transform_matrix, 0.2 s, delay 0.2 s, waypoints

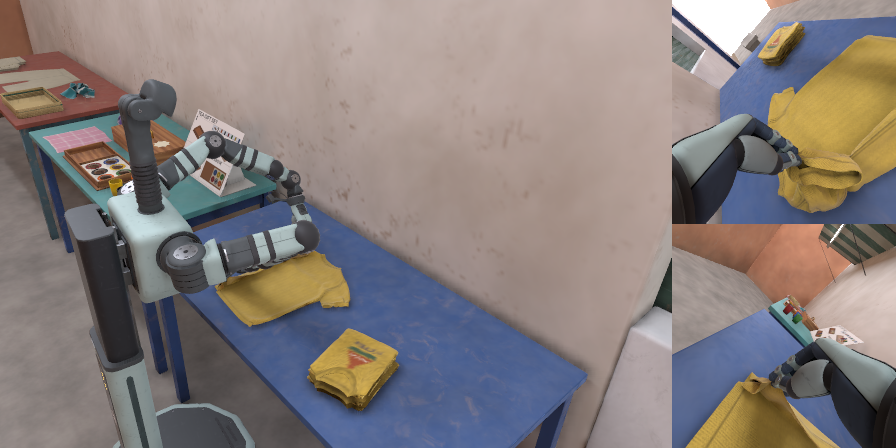R 274 109 65, -12 32 -94, -4 94 33, 0, tips 11 37 104, 18 39 104, 3 43 105, -10 38 102. L 559 109 125, -14 9 -99, -13 99 10, 0, tips 14 -32 105, 18 -42 106, 4 -40 105, -10 -38 102. Base. Camera -253 -1327 1151, 48 71 -51, 83 -55 2
right matrix: -0.992 -0.037 -0.122 0.274 -0.074 0.945 0.320 0.109 0.103 0.326 -0.940 0.065; gripper: 0.000; thumb: 0.011 0.037 0.104; index: 0.018 0.039 0.104; middle: 0.003 0.043 0.105; ring: -0.010 0.038 0.102
left matrix: -0.983 -0.127 -0.135 0.559 -0.139 0.987 0.086 0.109 0.123 0.104 -0.987 0.125; gripper: 0.000; thumb: 0.014 -0.032 0.105; index: 0.018 -0.042 0.106; middle: 0.004 -0.040 0.105; ring: -0.010 -0.038 0.102
base: 0.000 0.000 0.000

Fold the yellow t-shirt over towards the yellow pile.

right matrix: -0.991 -0.033 -0.129 0.275 -0.082 0.915 0.395 0.080 0.105 0.402 -0.910 0.052; thumb: 0.019 0.074 0.078; index: 0.014 0.017 0.091; middle: 0.004 0.031 0.098; ring: -0.010 0.039 0.102
left matrix: -0.993 0.018 -0.118 0.561 0.000 0.989 0.146 0.048 0.119 0.145 -0.982 0.091; thumb: 0.020 -0.075 0.077; index: 0.015 -0.017 0.091; middle: 0.004 -0.030 0.098
